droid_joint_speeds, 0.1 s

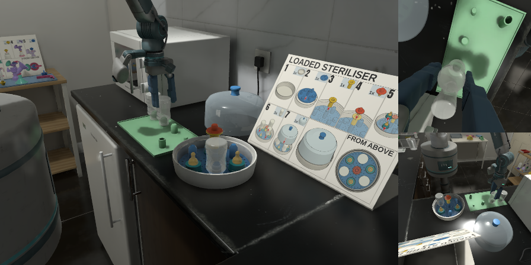R joints -20 59 83 -1 38 -59, 630 212 95, 0 -1 -100, -98 19 0, 48. Torso joints 414. Camera -10 -641 458, 64 65 -41, 71 -70 -1

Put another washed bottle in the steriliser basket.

[0.02, -0.27, 0.07, 0.00, 0.20, -0.03, 0.56, 0.000]
